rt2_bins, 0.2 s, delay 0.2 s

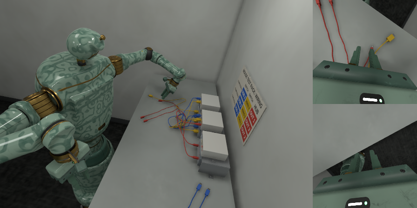R 423 -363 252, 17 0 -98, 0 -100 0, 30. L 341 460 70, -41 -29 -86, -58 82 0, 26. Base. Camera 736 -525 793, -33 73 -60, 89 46 7

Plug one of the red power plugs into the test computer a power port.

0 128 128 128 128 128 128 186 127 129 126 127 128 127 195 128 128 128
